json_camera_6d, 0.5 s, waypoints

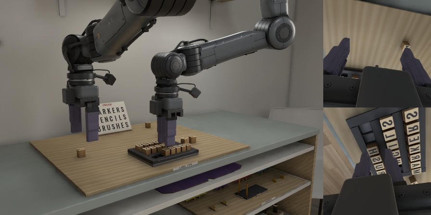R 13 91 820, -1 98 17, -50 -15 85, 29. L -200 63 746, -1 98 18, -61 -14 78, 94. Base. Camera 296, 0 -98 -17
{"right": {"position": [0.013, 0.091, 0.820], "rotation": [-0.865, 0.081, -0.495, -0.501, -0.153, 0.852], "gripper": 0.029}, "left": {"position": [-0.200, 0.063, 0.746], "rotation": [-0.796, 0.101, -0.597, -0.605, -0.144, 0.783], "gripper": 0.094}, "base": [0.000, 0.000, 0.000]}

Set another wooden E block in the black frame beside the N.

{"right": {"position": [0.069, 0.076, 0.925], "rotation": [-0.917, -0.075, 0.392, 0.399, -0.155, 0.904], "gripper": 0.026}, "left": {"position": [-0.200, 0.063, 0.746], "rotation": [-0.796, 0.100, -0.597, -0.605, -0.144, 0.783], "gripper": 0.094}, "base": [0.000, 0.000, 0.000]}
